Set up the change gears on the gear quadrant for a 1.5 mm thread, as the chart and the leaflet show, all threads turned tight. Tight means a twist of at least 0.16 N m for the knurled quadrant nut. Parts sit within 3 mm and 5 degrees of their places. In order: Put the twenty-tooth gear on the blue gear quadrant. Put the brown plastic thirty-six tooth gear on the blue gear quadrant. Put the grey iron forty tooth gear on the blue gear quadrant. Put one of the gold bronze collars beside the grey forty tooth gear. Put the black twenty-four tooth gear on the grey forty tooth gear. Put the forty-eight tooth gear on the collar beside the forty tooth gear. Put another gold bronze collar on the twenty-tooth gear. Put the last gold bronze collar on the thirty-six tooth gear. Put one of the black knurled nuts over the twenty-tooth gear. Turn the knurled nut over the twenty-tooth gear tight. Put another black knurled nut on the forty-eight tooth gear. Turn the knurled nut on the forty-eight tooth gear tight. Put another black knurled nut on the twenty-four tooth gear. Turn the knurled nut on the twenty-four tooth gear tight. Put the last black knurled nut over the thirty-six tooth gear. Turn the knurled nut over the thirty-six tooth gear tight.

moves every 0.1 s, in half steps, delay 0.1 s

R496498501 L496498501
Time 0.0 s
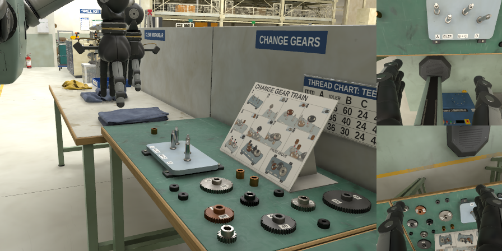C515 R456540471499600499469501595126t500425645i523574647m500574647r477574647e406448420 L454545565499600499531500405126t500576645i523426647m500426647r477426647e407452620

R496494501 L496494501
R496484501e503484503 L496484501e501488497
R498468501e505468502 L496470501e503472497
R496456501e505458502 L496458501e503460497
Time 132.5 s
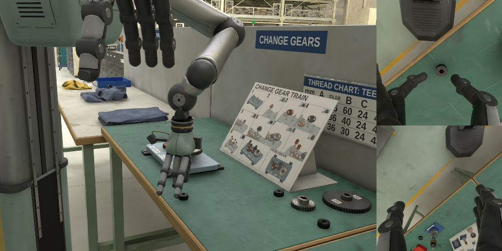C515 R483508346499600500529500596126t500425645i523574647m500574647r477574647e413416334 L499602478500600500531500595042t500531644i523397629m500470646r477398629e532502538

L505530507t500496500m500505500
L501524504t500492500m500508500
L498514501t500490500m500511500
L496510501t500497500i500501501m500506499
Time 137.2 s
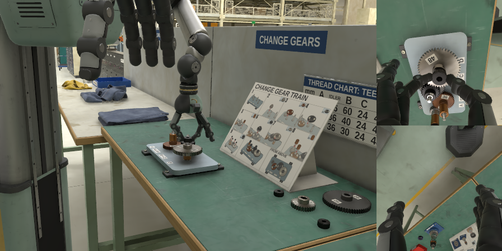C515 R483508347499600500529501596126t500425645i523574647m500574647r477574647e413416334 L503586538500600500402500478021t500521643i523422645m500482645r477423645e491472599

hold
L497500499500546500500
L498500501500594500500
L497500499500612500500
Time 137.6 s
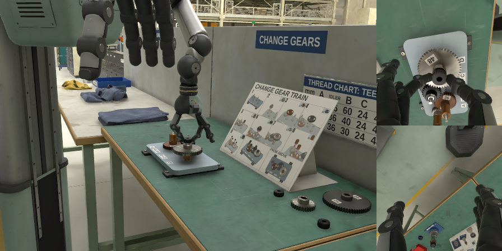C515 R483508347499600500529501596126t500425645i523574647m500574647r477574647e413416334 L503586538500600500400500501021t500521643i523422645m500482645r477423645e491472599

L497500499500612500500
L497500499501614502500
L497500499501612502500
L497500499498612501500e506496498
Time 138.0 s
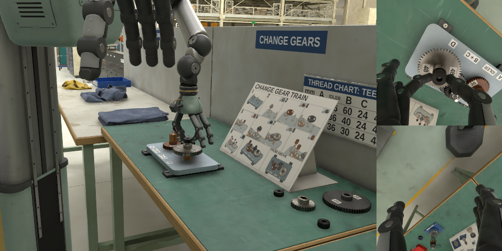C515 R483508347499600500529501596126t500425645i523574647m500574647r477574647e413416334 L503586538500600500435500576021t500521643i523422645m500482645r477423645e491473599

L496500500498614501500
L496500500500612500500
L496500500500612500500
L496500500500614500500
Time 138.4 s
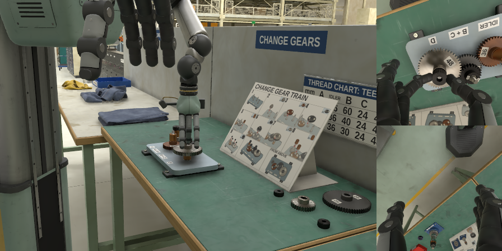C515 R483508347499600500529501596126t500425645i523574647m500574647r477574647e413416334 L503586538500600499514501599021t500521644i523422645m500482645r477423645e491472599

L496500500500614500500
L496500501502612499500
L496500501500614500500
L496500501500614500500
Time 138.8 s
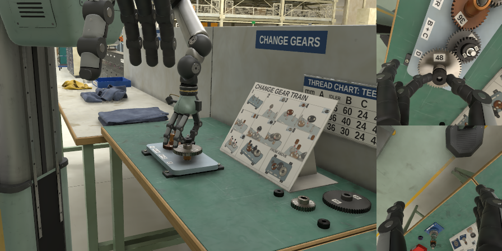C515 R483508347499600500529501596126t500425645i523574647m500574647r477574647e413416334 L503586538500600500584500554021t500521644i523422645m500482645r477423645e491472599

L496500501500612500500
L496500501500612500500
L496500501500612500500
L496500501499612498500
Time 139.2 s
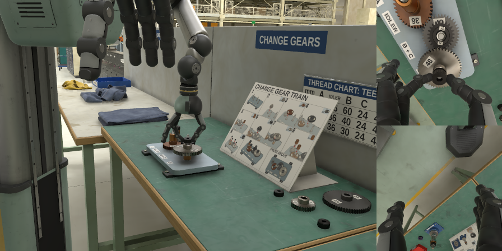C515 R483508347499600500529501596126t500425645i523574647m500574647r477574647e413416334 L503586538499600500596500473021t500521644i523422645m500482645r477423645e491472599

L496502501499606498500t500480492m500531485
L496500501500572500500t500493498m500511497
L496500501500526500500t500501500m500500501
L498502501500462500500m500499500
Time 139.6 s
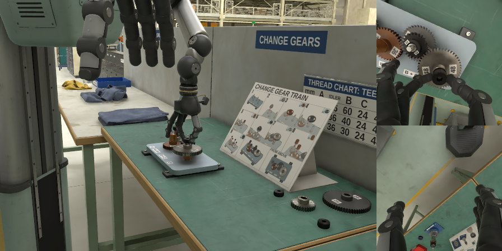C515 R483508347499600500529501596126t500425645i523574647m500574647r477574647e413416334 L503586538500600500561500421023t500522644i523422645m500482646r477423645e491472599

L498502501500408500500
L498500501500386500500t500500499m500500499e506496498
L498498501502382499500t500502500i500498499m500498500r500498499
L498498501502382499500m500497500
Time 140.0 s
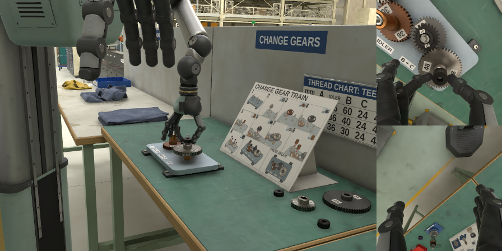C515 R483508347499600500529501596126t500425645i523574647m500574647r477574647e413416334 L503586538500600500597500475027t500524644i523422645m500480646r477423645e492472599

L497500499500382500500t500502500
L498500501500380500500
L498498501500382500500
L500498500502382499500i500490495m500499500r500491495
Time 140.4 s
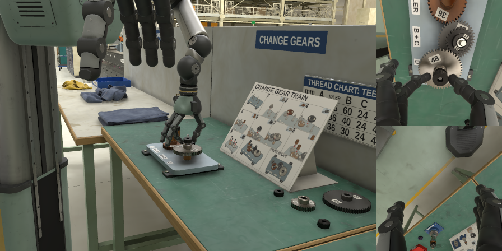C515 R483508347499600500529501596126t500425645i523574647m500574647r477574647e413416334 L503586538500600500580500560031t500526644i523420644m500477646r477421644e491472599

L497500499502382499500i500486492m500498500r500487493
L500500500499382498500t500501501i500486492r500482490
L500498500500382500500i500488491r500488493
L498498501500382500500i500490492r500490493
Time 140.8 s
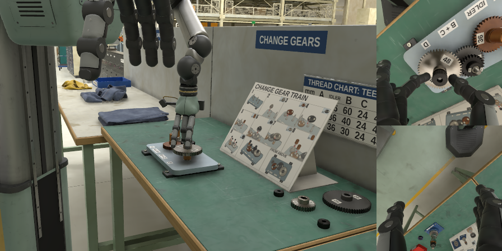C515 R483508347499600500529501596126t500425645i523574647m500574647r477574647e413416334 L503586538500600500491500600034t500527644i523404635m500475646r477403634e491472599

L498498501500382500500i500496496r500495495
L498500501500382500500i500493494r500496496
L500500500500382500500r500496496
L498500501500382500500
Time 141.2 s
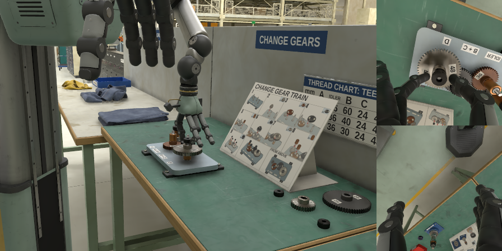C515 R483508347499600500529501596126t500425645i523574647m500574647r477574647e413416334 L503586538500600500424500565034t500527645i523401632m500475646r477402633e491472599

L498498501500388500500t500499500i500498498m500501500
L498498501500424500500t500495500m500504500e507496497
L496498501500468500500
L500498500500488500500t500495500m500504500
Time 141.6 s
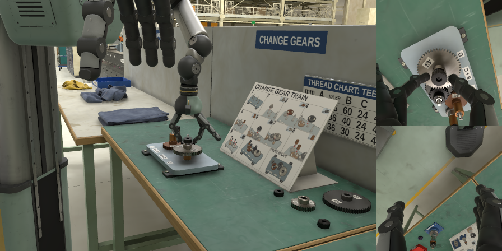C515 R483508347499600500529501596126t500425645i523574647m500574647r477574647e413416334 L503586538500600500400500504030t500525645i523398629m500477646r477402633e491472599

Lt500498500m500501500
Lt500491497i500502502m500513496r500497497
Lt500481492i500506505m500529487r500499500
L498500501500508500500t500473487m500539478r500503502
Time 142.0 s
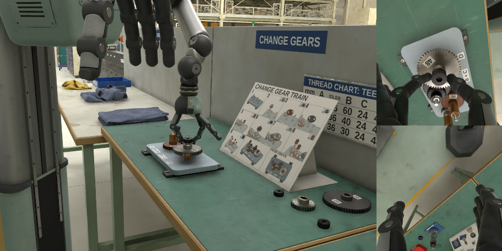C515 R483508347499600500529501596126t500425645i523574647m500574647r477574647e413416334 L503586538499600500400499501022t500521644i523399631m500481646r477402633e492472599

L498498501499550498500t500475488i500506505m500536480r500505504
L498498501499594498500t500476489i500506505m500534482r500506505
L497498499500614500500t500477490i500506505m500533483r500507505
L497498499500618500500t500478491i500507505m500532484
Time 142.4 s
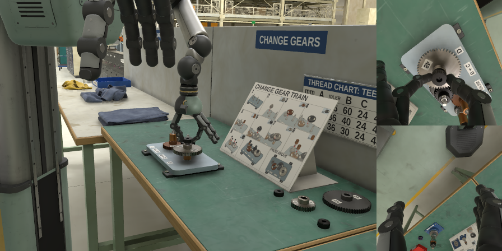C515 R483508347499600500529501596126t500425645i523574647m500574647r477574647e413416334 L503586538500600500411500547021t500520644i523405636m500481645r477407637e491472599

L497498499500618500500
L497498499500620500500t500479491r500504502
L497498499500620500500i500502501m500531485r500504502
L496498500500618500500i500502501r500504502
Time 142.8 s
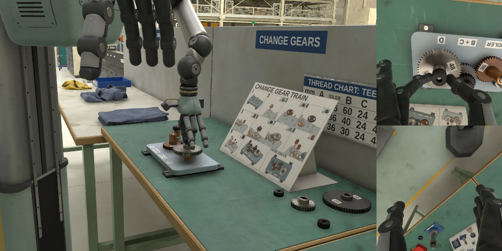C515 R484508347499600500529501596126t500425645i523574647m500574647r477574647e413416334 L503587538500600500481500598021t500521644i523411640m500482645r477413641e491472599

L496498500500618500500i500503501r500505503
L496498500500618500500t500479492i500503502m500530486r500505502
L496498500500618500500i500504502r500504502
L496498500500618500500i500505502
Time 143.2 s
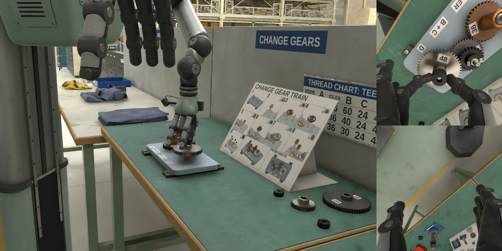C515 R484508347499600500529501596126t500425645i523574647m500574647r477574647e413416334 L503587538500600500564500577021t500521644i523414642m500482645r477419644e491472599

L496498501500620500500t500479492i500502501m500529486r500503501
L496498501500620500500t500480492i500503501m500528487
L496498501500620500500i500504501m500527488
L496498501500618500500t500481493i500503501m500526489
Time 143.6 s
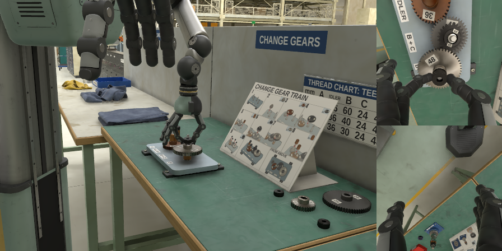C515 R483508347499600500529501596126t500425645i523574647m500574647r477574647e413416334 L503587538500600500600500497022t500521644i523419644m500482646r477422645e491472599

L496500501500618500500t500482493i500502501m500525489e506496500
L496500501500612500500t500486495m500519492
L498498501500574500500t500495499m500507498
Lt500501500i500500499m500499500
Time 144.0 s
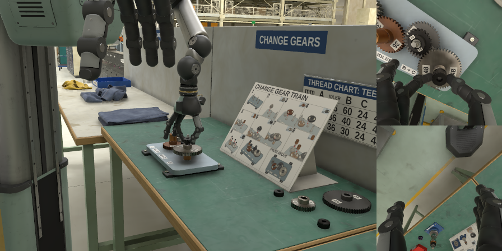C515 R483508347499600500529501596126t500425645i523574647m500574647r477574647e413416334 L503587538500600500566500425022t500521644i523422645m500482646r477423645e491472599

L496500501500462500500i500500499
L496500501500408500500
L498498501500386500500t500500499i500499500m500499500
L500498500500382500500t500502500m500497500
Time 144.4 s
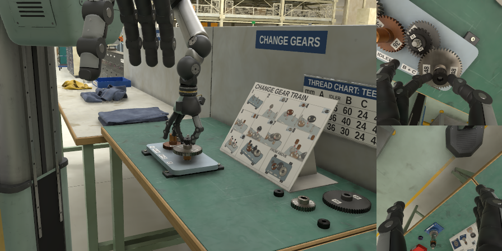C515 R483508347499600500529501596126t500425645i523574647m500574647r477574647e413416334 L502587538500600500589500455026t500524645i523422644m500480646r477423645e491472599

L498500501500380500500m500497500
L498500501502382499500t500503500
L498500501502382499500
L499498498500384500500t500501500i500490495m500499500r500490495
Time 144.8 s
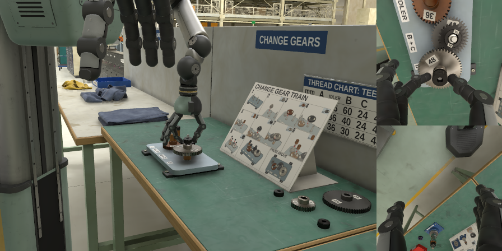C515 R483508347499600500529501596126t500425645i523574647m500574647r477574647e413416334 L502587538500600500591500541031t500526645i523421644m500477646r477423645e491472599

L499498498500380500500i500484491m500498500r500486492
L498498501500380500500i500484490r500486492
L500500500500382500500i500487491r500487491
L498500501500382500500i500490493r500490493
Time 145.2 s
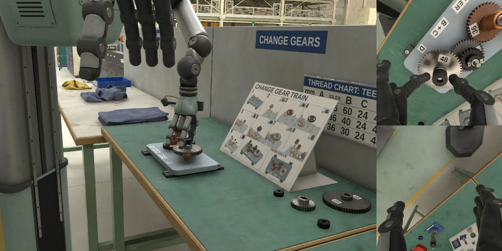C515 R483508347499600500529501596126t500425645i523574647m500574647r477574647e413416334 L503587538500600500513500599034t500527645i523405635m500475646r477408637e491473599

L498498501500384500500r500492494e506496498
L500498500502382499500i500497497r500495496
L500498500502382499500i500499499r500496497
L496500501500382500500i500497497
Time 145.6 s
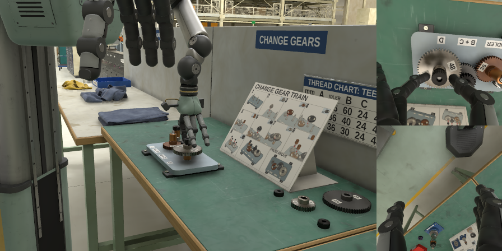C515 R483508347499600500529501596126t500425645i523574647m500574647r477574647e413416334 L503587538500600500440500580034t500527645i523400632m500475646r477400631e492472599

L498500501499384498500i500497498
L498500501500388500500t500499500m500501500
L498498501500424500500t500496500i500498498m500504500
L498498501500464500500
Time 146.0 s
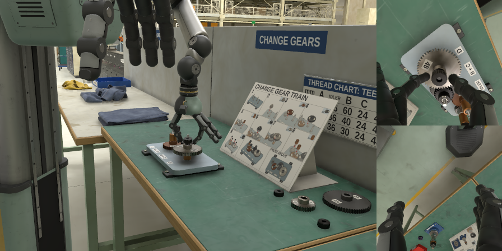C515 R483508347499600500529501596126t500425645i523574647m500574647r477574647e413416334 L503587538500600500400500510033t500527645i523399630m500475646r477398629e491472599

Lt500496500m500504500
L498500501500498500500t500498500m500501500
Lt500491498i500502502m500513496r500502501
Lt500480492i500506505m500530486r500505504
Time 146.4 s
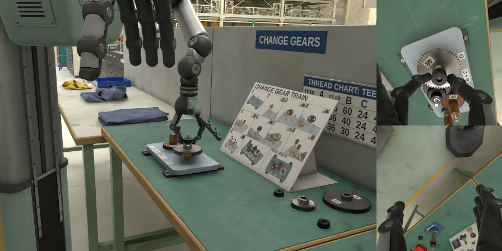C515 R483508347499600500529501596126t500425645i523574647m500574647r477574647e413416334 L503587538500600500400500501024t500522645i523398630m500480646r477399630e491472599

L498498501500508500500t500471486m500542475r500506505
L498498501500550500500t500474487i500506505m500538478r500506505
L497498499500594500500t500475489i500506505m500536481r500506505
L497498499500614500500t500477490i500506505m500534483r500507505
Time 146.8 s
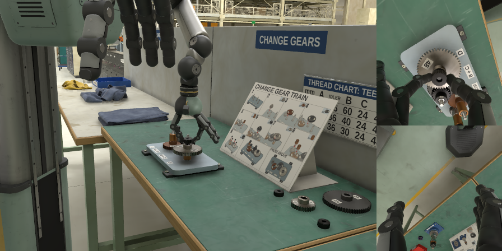C515 R483508347499600500529501596126t500425645i523574647m500574647r477574647e413416334 L503587538500600500407500536021t500521644i523404635m500481645r477405635e492473599

L497498499500618500500t500478491i500507505m500533484r500507504
L497498499498620501500t500479491m500531485r500507504
L497498499498620501500t500480492r500507504
L497498499500618500500i500502501m500530486r500507504
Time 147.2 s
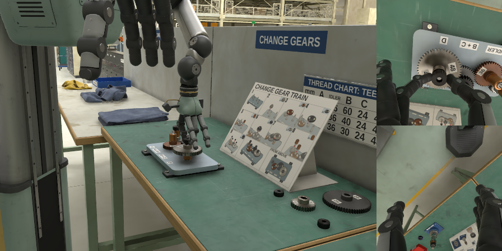C515 R484508347499600500529501596126t500425645i523574647m500574647r477574647e413416334 L503587538500600500470500595022t500521644i523411640m500481646r477413640e491473599

L496498500500618500500i500502501m500529486r500507504
L496498500500618500500t500481492i500503501m500529487r500506503
L496498500500616500500i500503502m500528487r500505502e506496500
L496498500500618500500i500504502
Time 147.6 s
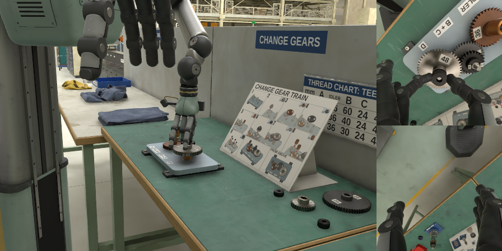C515 R484508347499600500529501596126t500425645i523574647m500574647r477574647e413416334 L503587538500600500555500583022t500521644i523414642m500481646r477421644e492472599

L496498500500620500500t500481493i500504502
L496498501500618500500
L496498501500618500500i500502501
L496498501500618500500i500503501m500527488
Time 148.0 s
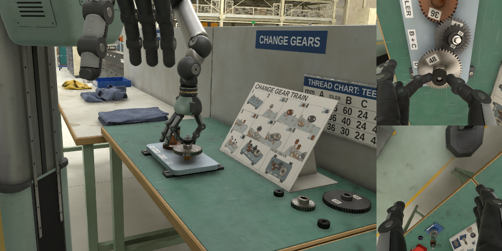C515 R483508347499600500529501596126t500425645i523574647m500574647r477574647e413416334 L503587538500600500600500497022t500521644i523419644m500482646r477423645e492472599

L496498501500618500500m500526488
L496498501500618500500t500482493m500526489
L496498501500612500500t500486495i500501500m500520492
L496498501500574500500t500495499i500499500m500507498
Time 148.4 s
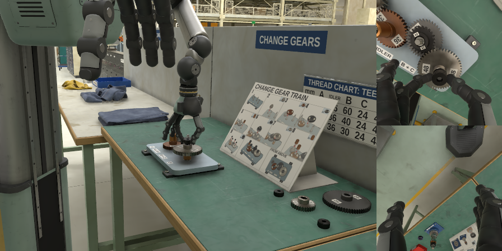C515 R484508347499600500529501596126t500425645i523574647m500574647r477574647e413416334 L503587538500600500571500429022t500521644i523421645m500481646r477423645e491472599

Lt500501500m500499500
L496498501500462500500
L498500501500408500500
L498500501500386500500t500500499m500499500
